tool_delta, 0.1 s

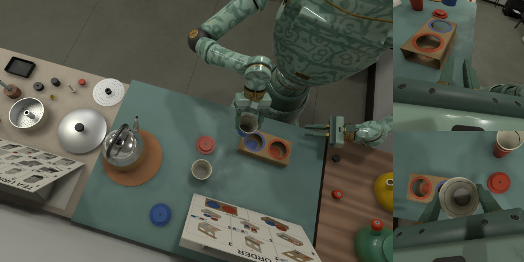R 222 846 327, 2 85 -52, -100 0 -3, 67. L 479 928 341, -91 37 18, 20 1 98, 19. Base. Camera 1019, 4 94 34, 100 -5 0

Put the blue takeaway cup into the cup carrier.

R500500500500500500499 L500500500 B480463548
